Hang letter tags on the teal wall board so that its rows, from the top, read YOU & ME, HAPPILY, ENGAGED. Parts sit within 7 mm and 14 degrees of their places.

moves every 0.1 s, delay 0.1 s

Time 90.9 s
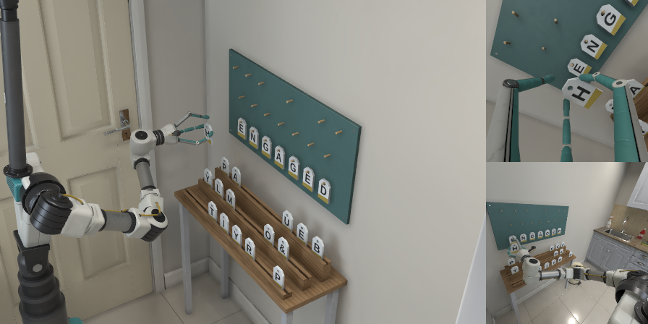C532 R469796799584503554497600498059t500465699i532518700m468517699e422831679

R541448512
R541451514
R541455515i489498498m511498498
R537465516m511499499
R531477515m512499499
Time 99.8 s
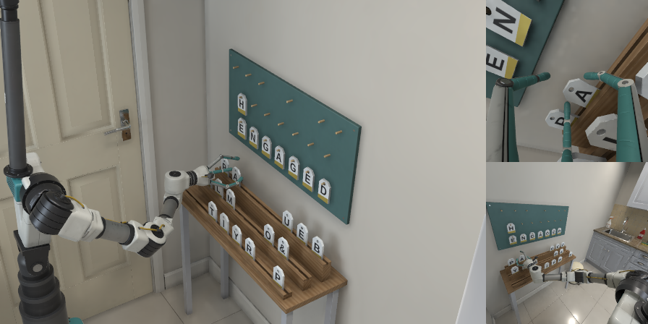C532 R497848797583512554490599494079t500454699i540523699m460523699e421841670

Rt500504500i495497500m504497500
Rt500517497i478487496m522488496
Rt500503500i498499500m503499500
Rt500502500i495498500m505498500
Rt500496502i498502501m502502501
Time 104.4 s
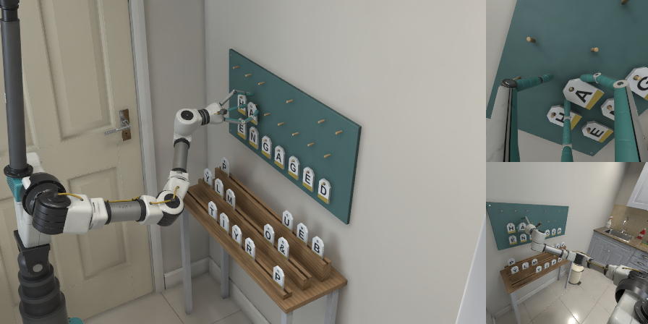C532 R512770792584501554499600500063t500461700i532520699m468519700e437809673

Ri491499498
hold
Rm509499498
Ri491499499
Ri492499499m509500498
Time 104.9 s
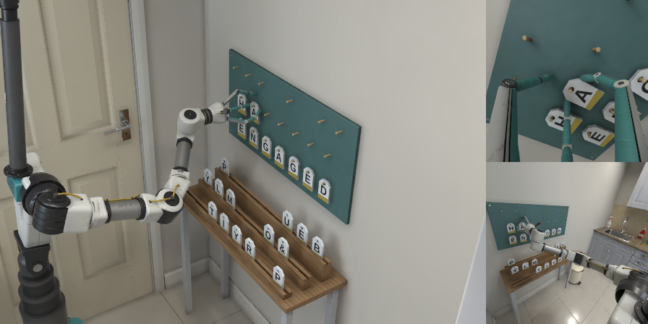C532 R514770794584501554499600500063t500461700i532519699m468519699e437808674

Rt500495500i497502500m504503499
Rt500492500i501504500m500505499
Ri502505500m498505500
Ri503504500m497504500
Ri504503500m496502500
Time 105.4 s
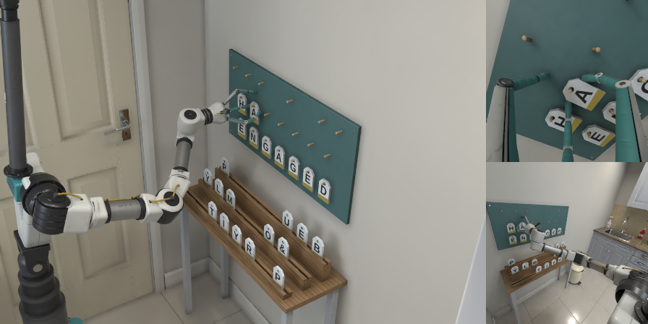C532 R514770794584501554499600500073t500454700i534523699m466524699e437808674

Ri505500501m495500501
Ri504499501m495499501
Ri503499500
Ri502499500
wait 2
R492499497
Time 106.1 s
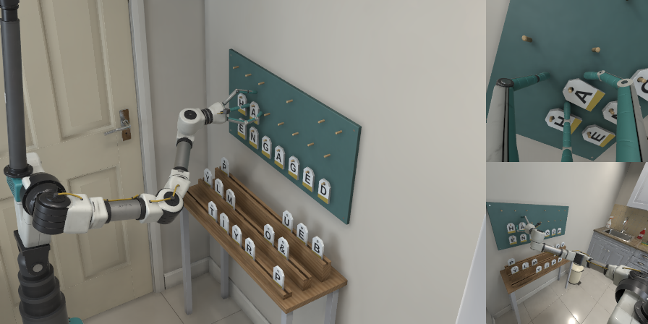C532 R514770794584501554499600500080t500453700i541523700m460524699e437808674

R485499492
R477499487
R473501486
R471510491
R470521499
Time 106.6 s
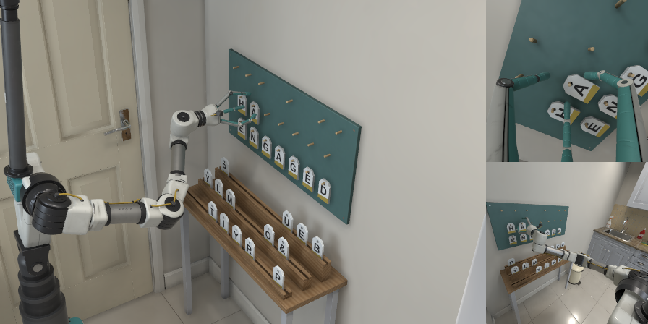C532 R506771789584501554500600500081t500453700i541523700m460524699e438813670

R472535508499501501500
R473544516
R474550521499500502500
R476552523498500502500
R477552524498500503500
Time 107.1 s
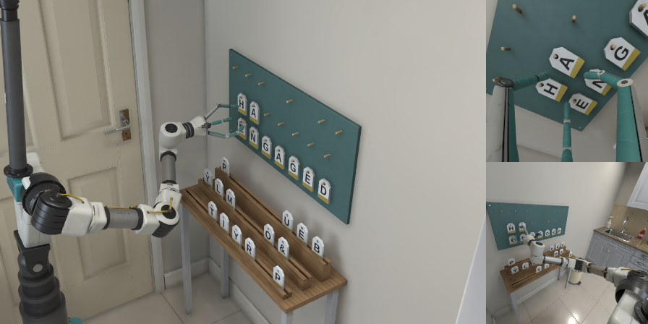C532 R495791795584503554497600498081t500453700i541523700m460524699e431823673

R477552524497500504500
R476553524498500504500
R477553524497500504500
R477554523498500503500
R479553523498500503500
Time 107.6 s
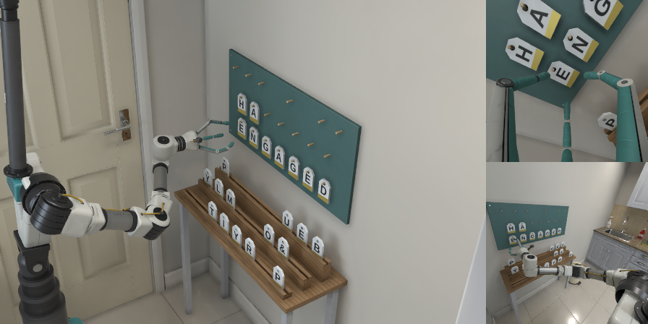C532 R486812805584509553492600495081t500453700i541523700m460524699e424829679

R480555520
R483555517
R487554512
R492548507
R496537504
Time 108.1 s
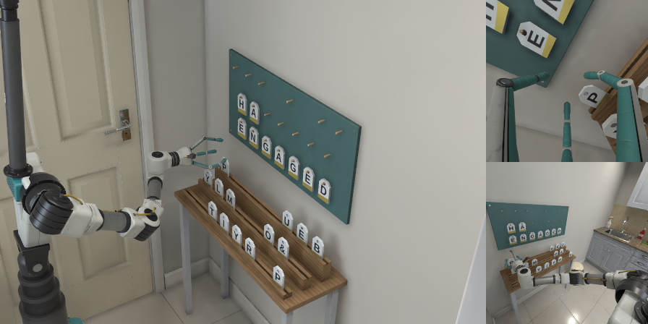C532 R479837812584512553490599494081t500453700i541523700m460524699e414835684

R498526501
R498513500
R498506500
hold
R499499500
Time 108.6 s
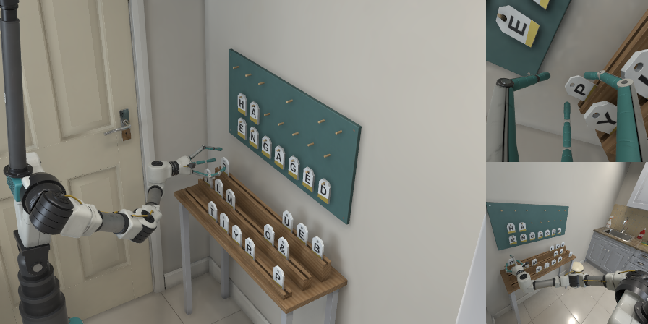C532 R478846813584512553490599494081t500453700i541523700m460524699e411837685

hold
R500499501
R507501505
R513503509499499501500
R515504510
R513503508
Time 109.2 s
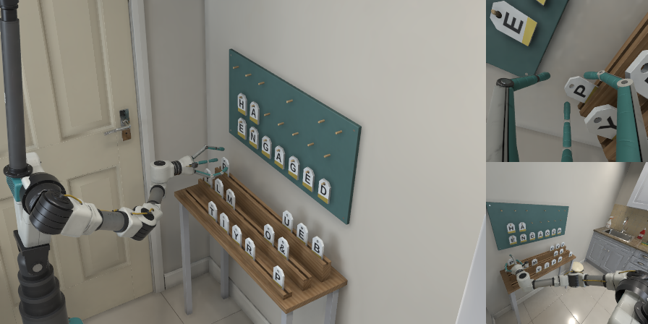C532 R481847815584512553490599493081t500453700i541523700m460524699e411836686

R507501505500500500500
hold
hold
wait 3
R500499499
hold
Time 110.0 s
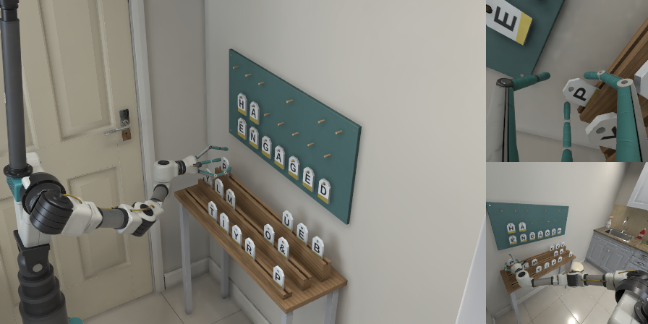C532 R484848817584513553489599493081t500453700i541523700m460524699e410834689

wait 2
Rt500503500i497499500m502498500
Rt500508500i493496500m507496500
Rt500501500i498499500m502499500
Rt500512498i485491497m515491497
Rt500503500i498499500m502499500
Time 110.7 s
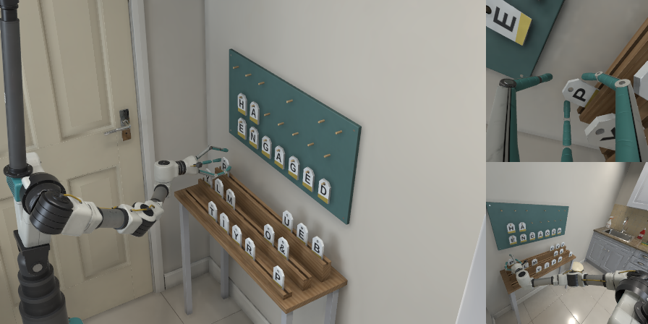C532 R485848816584513553489599493070t500459700i536521700m464521700e410834689

Rt500505500
Rt500509498i485493497m515493497
Rt500524494i467481490m533481490
Rt500527492i460478486m540478486
Rt500489503i499506501m501506501
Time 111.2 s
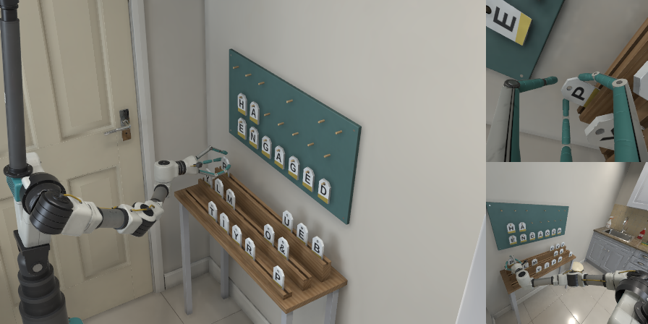C532 R485848816584513553489599493048t500476696i532512698m468512698e410834689

Rt500479506i501508502m499508502
Rt500479505i500509502m500509502
Rt500495501i497506501m503506501
Rt500502500i496505500m504504500
Rt500503499
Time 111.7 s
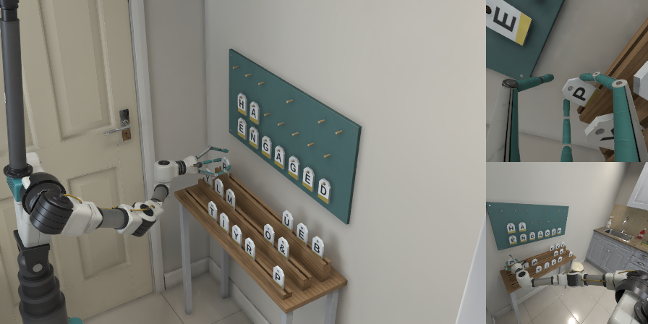C532 R485848816584513553489599493064t500462700i533520701m467520701e410834689

Ri496501499m505500499
R499498500i495500499
R499493500i495499499m506499499
R499485500i494498499m506498499
R499471500m506498498
R499459499i493497498m507497498
